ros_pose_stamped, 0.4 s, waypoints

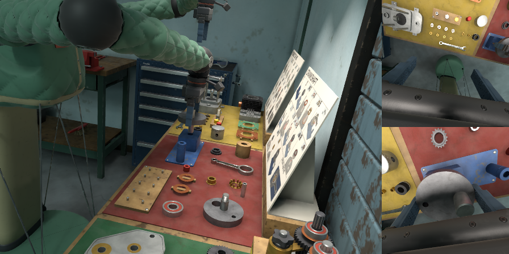R 678 -70 111, -2 -1 -100, -2 -100 1, 100. L 635 225 363, 0 0 -100, 0 -100 0, 110. Base. Camera 848 -1135 475, -15 93 -35, 97 20 11
right_pose: {position: {x: 0.6777, y: -0.0704, z: 0.1108}, orientation: {x: 1.000, y: -0.009, z: -0.008, w: 0.004}}
right_gripper: {position: 0.0997}
left_pose: {position: {x: 0.6345, y: 0.2255, z: 0.3635}, orientation: {x: -1.000, y: -0.001, z: 0.001, w: 0.001}}
left_gripper: {position: 0.1100}
base: {forward: 0.0000, left: 0.0000, turn_left: 0.000}

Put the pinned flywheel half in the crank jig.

right_pose: {position: {x: 0.6779, y: -0.0703, z: 0.1042}, orientation: {x: 1.000, y: -0.009, z: -0.001, w: 0.000}}
right_gripper: {position: 0.0810}
left_pose: {position: {x: 0.6345, y: 0.2259, z: 0.3635}, orientation: {x: -1.000, y: -0.001, z: 0.000, w: 0.001}}
base: {forward: -0.0003, left: 0.0006, turn_left: -0.001}
